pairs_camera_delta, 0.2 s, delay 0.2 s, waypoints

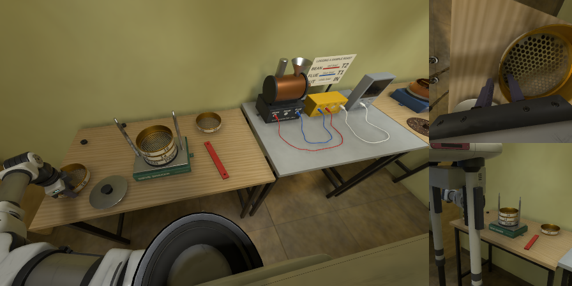R -612 211 668, -1 64 77, -66 -58 47, 31. Base. Camera 674, 0 -64 -77

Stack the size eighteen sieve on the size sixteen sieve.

position x=+0 y=+0 z=+0 grip=-31 | base forward=+0 left=+0 turn_left=+0.0
